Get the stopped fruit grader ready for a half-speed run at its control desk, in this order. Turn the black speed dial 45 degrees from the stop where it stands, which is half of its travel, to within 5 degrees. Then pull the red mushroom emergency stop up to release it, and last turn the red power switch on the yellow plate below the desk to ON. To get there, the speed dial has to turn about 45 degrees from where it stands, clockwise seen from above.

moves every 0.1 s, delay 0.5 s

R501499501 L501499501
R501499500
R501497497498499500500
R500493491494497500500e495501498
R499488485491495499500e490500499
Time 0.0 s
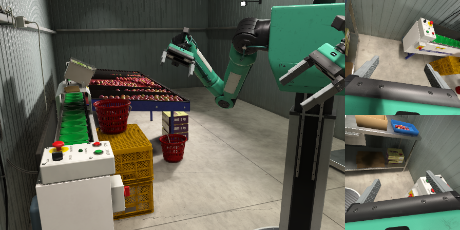C516 R502534538487546412410458492110e567578614 L568534416424563512491471595110e684556404

R498484480488494498500e487501497
R497479475484493498500e485502495
R496475471480493496500e482502494
R495471469478492494500e479502493
R492467469476492492500e476501492
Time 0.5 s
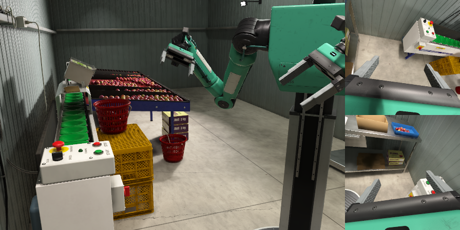C516 R502532535491539409410458491110e565578613 L568534416424563512491471595110e684555404

R488464468474492489500e473500491
R484464468474494485500e471500490
R478467468475495482500e470499489
R471471467476497478500e469498487 L502499500
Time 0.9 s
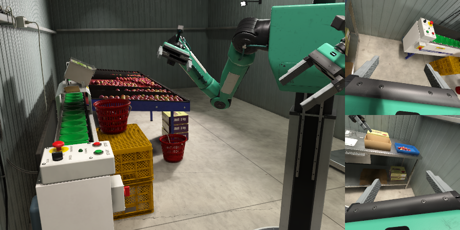C516 R500524524501518402408461492110e557579611 L568534416424563512491471595110e684556404

R463478465478499474500e468496487
R457489462482501471500e467494487
R451503458488503469500e467492486
R447517454493506467500e466490486
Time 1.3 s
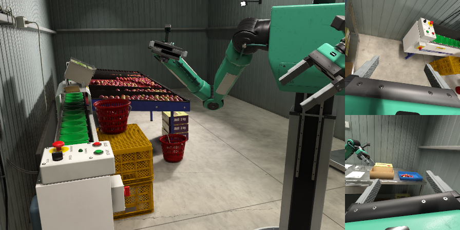C516 R492508508511475404403479494110e545578607 L568534416424564512491471595110e684556404

R445530452499509467500e466487486
R446542453505512470500e466485486
R449551458511515474500
R451558464518517478500
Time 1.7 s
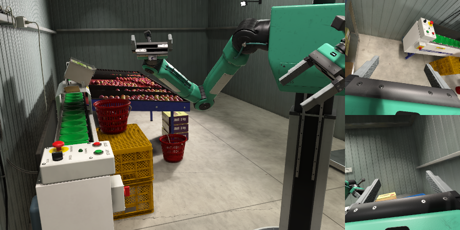C516 R477503494499451413401512495110e531576601 L568534416424564512491471595110e684556404

R455561472522517483500e467477488
R459561482526517486500e470478486
R464562491529516489500e472478487
R469559500531515491500e473475489
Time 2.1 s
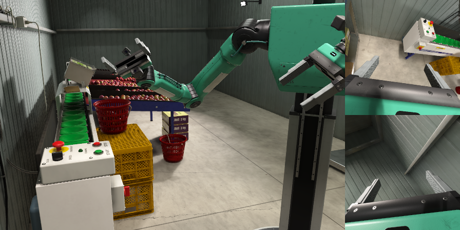C516 R451520472461463416419557512110e517570595 L568534416424563512491471595110e684555404

R473555509532513492500e475475490
R478549517532511492500e478475491
R482543523530509493500e481477492
R486536526527507494500e484479493
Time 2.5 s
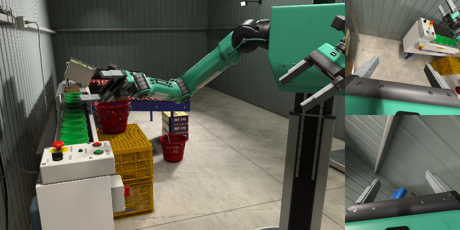C516 R434543463439498421438563546110e505561589 L568534416424563512491471595110e684555404

R490531528525506494500e486481494
R492524527522505494500e488484494
R495518525519504494500e491487495
R497513521515503495500
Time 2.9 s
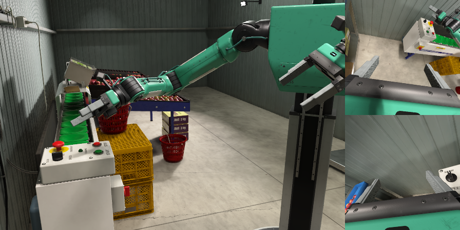C516 R422568469428541444457536583110e496552586 L568534416424563512491471595110e684555404

R499508516511503497500
R500505511507502498500
R501501506
R501499503501500500500
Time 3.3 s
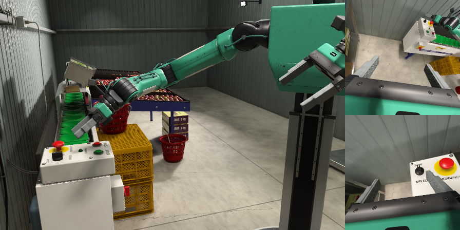C516 R418579479428560465465512593110e491544585 L568534416424563512491471595110e684555404

R501498501
hold
hold
hold
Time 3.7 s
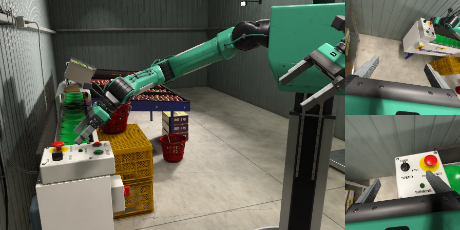C516 R416583485430568477468500595110e490542584 L568534416424563512491471595110e685555404

hold
R503497501
hold
hold
hold
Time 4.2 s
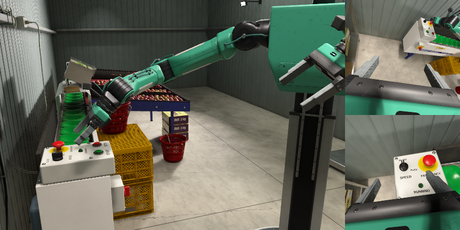C516 R416583485430568477468500595110e489541584 L568534416424563512491471595110e685555404

R494503499500500500460
R486508497500501500460
R479513494500501500460
R475515493500501501460
R475516493500501501469
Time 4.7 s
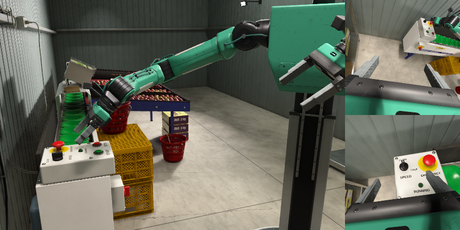C516 R417582485430568477468500595110e489541585 L568534416424563512491471595110e685555404

R479515494
R484511495
R488508497
R493506498
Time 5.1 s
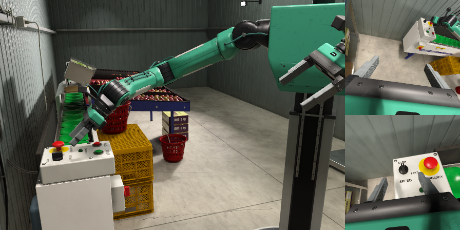C516 R410587483430568478469500595056e489546578 L568534416424563512491471595110e684555404

R496504499
hold
hold
R501498501499500500464
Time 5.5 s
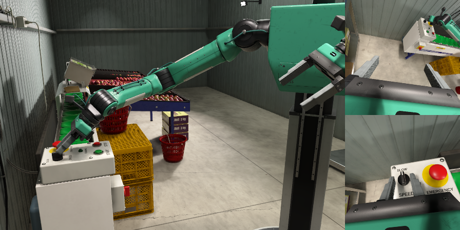C516 R400593481430568478470500595036e489551571 L568534416424563512491471595110e685555404

hold
hold
hold
R502498500500500500500
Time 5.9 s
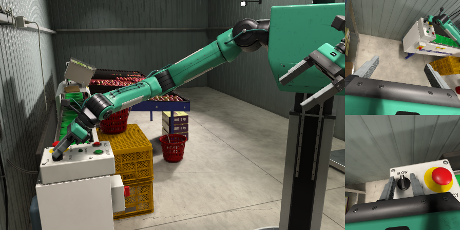C516 R399596480430568478470500595036e489552569 L568534416424563512491471595110e685555404

hold
hold
hold
R501498501500505500500
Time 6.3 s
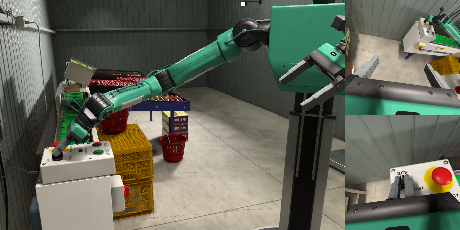C516 R398596480430568478471500596010e489552570 L568534416424563512491471595110e685555404

R501498501500510500500
R501498501500514500500
R501498501500517500500
R501498501500519500500
R501498501500519500500
R501498501500518500500
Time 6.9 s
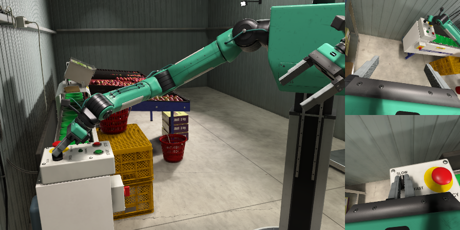C516 R398596480428568483477500597010e490553567 L568534416424563512491471595110e685555404

R501498501500519500500
R501498501500519500500
R501498501500518500500
R501498500500516500500
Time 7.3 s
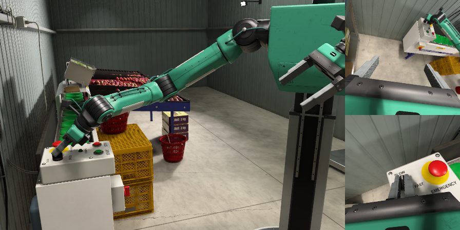C516 R398596481426568500500500600010e491558558 L568534416424563512491471595110e684555404

R501497500500514500500
R501497500500511500500
R500497499500507500500
R500497499500504500500
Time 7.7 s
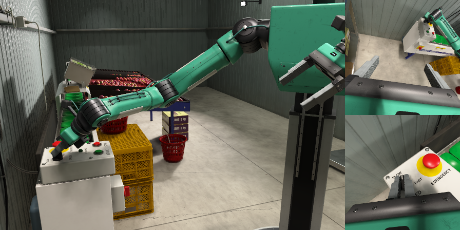C516 R399596482429568520527500596010e492560546 L568534416424563512491471595110e684555404

hold
hold
R500497499500499500522
R500496499
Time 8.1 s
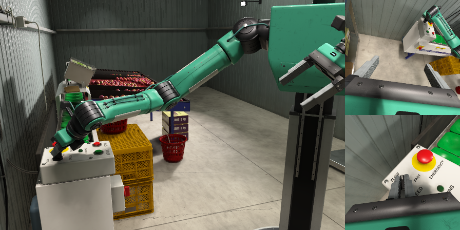C516 R399596482434568534546500589010e492560538 L568534416424563512491471595110e684555404

R501495500
R502494501
R503488502500498500500
R504482503500496500534e499500508
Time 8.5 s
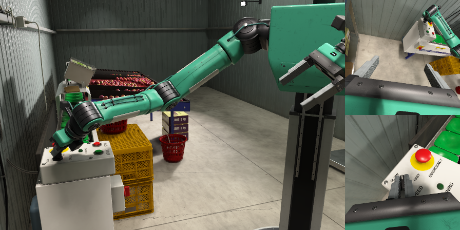C516 R399595482435567535547500588018e492560537 L568534416424563512491471595110e684555404

R506478510500491500500
R508478517500487500500
R507482523500484500500
R506490525500483500500
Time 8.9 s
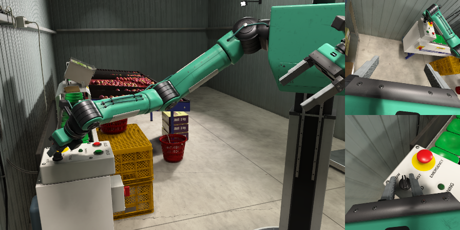C516 R399593482434568534546500589032e491559538 L568534416424563512491471595110e684555404

R504496527500482500500
R503501526500483499500
R499507524500483500500
R495512521499483500500e505486536
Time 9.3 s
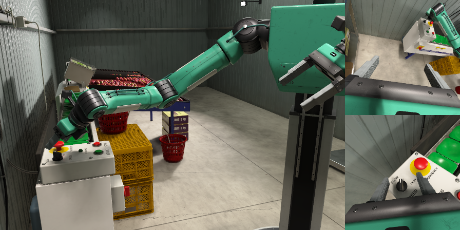C516 R401585488430568522530500596066e490558554 L568534416424563512491471595110e684556404

R489516514499488500500
R485518507500492500500
R485517501
R488513499500498500500
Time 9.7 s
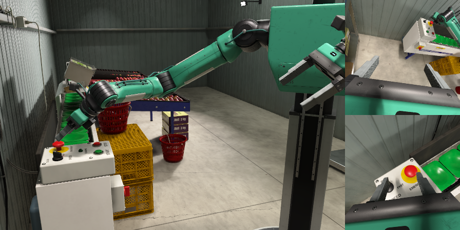C516 R402585497427568506507500600066e491550576 L568534416424563512491471595110e684556404

R492508500
R494504501
hold
hold
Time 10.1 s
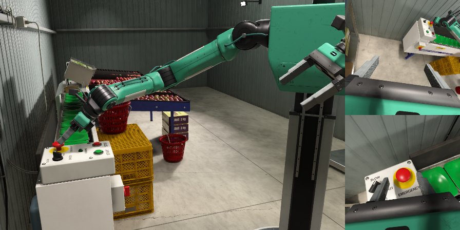C516 R396592502427568493490500600066e492549580 L568534416424563512491471595110e685555404

hold
R502499500500500500460
R501499500500500500460
R501498501500500500460
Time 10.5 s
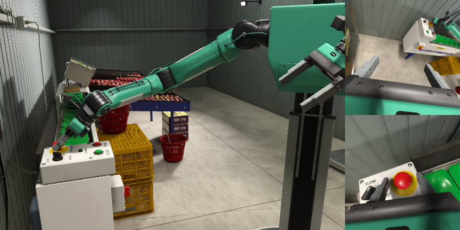C516 R392596502427568492489500599066e491551578 L568534416424563512491471595110e684555404

R501498501500500500490
R501498501500500500490
R501498501500500500490
hold
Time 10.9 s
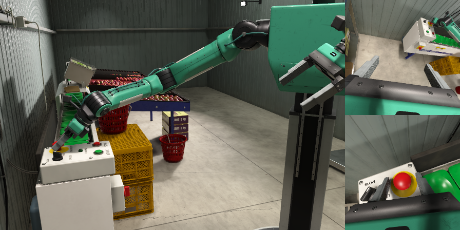C516 R392597501427568492489500599041e491551578 L568534416424563512491471595110e685555404

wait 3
R501495501
R501493501
R501491501
R501488501
R501489501
R501493501
hold
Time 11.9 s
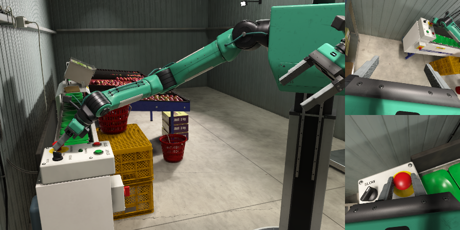C516 R392596501427568492489500599040e491550578 L568534416424564512491471595110e685555404

hold
hold
R501492501500501501520
R501491501
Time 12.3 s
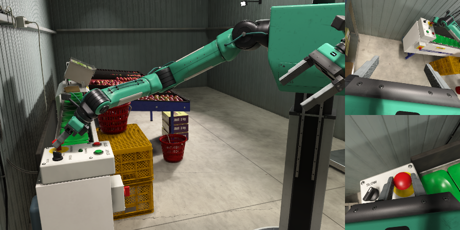C516 R392594501428569492489500599040e491549578 L568534416424564512491471595110e685555404

R502494501500500501500
R503497501
R508492501
R517486503 L501499501
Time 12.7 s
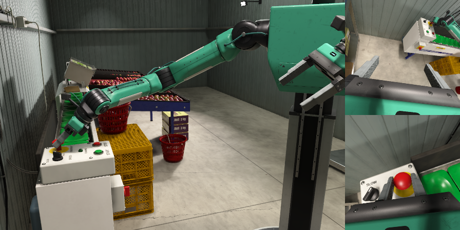C516 R392594501427568492490500599050e491549578 L568534416424564512491471595110e685555404

R530482506500499499500e503490520
R540480508500498499500e506486528
R548485510500497499500e509487530
R552490511500497499476e513492530
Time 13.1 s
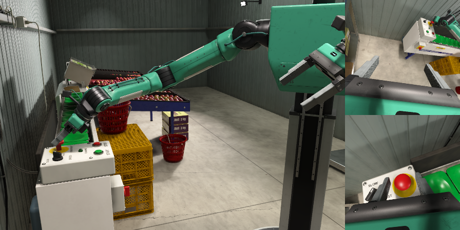C516 R393591502427568492490500599060e491548580 L568534416424564512491471595110e685555404

R555497512501497499500e518502529
R555501511501496499500e522509526
R555505511500496498500e525513524
R554509511500496498500e526514522
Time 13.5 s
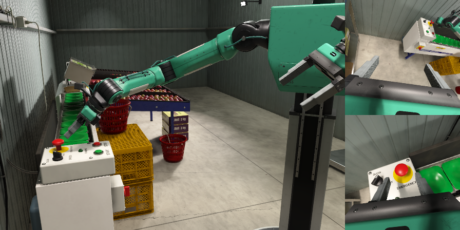C516 R408584504428568490487500599060e493542591 L568534416424563512491471595110e685555404

R553514511500497499500
R552519509500497499500
R547527508500497499500
R542534507501496499500
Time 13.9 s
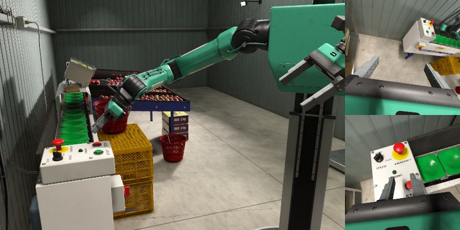C516 R431584508429570486481500598036e503545603 L568534416424563512491471595110e684555404

R535541505501497499500
R528546503500497499500e522520502
R521550502e521523498
R515551501500498499500e518523495
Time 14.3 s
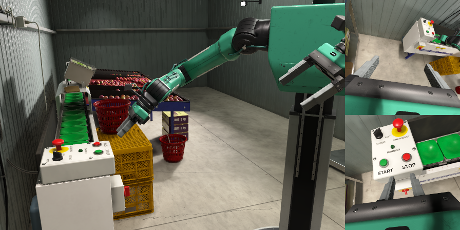C516 R452593512431570483476500597036e514550612 L568534416424563512491471595110e684556404

R510548500
R506544499
R503534499500499500500
R502525500
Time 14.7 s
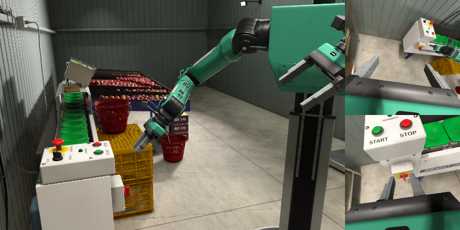C516 R464612514433571481472500596036e523558614 L568534416424563512491471595110e684555404

R502513501
R502503500
hold
hold
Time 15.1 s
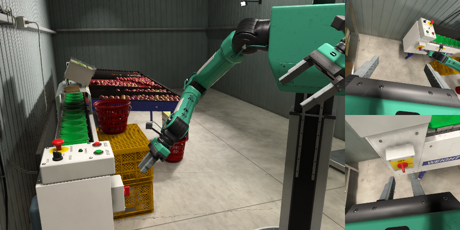C516 R466633513433572480471499596036e529566610 L568534416424564512491471595110e684556404

hold
hold
R500499501
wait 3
R493507498
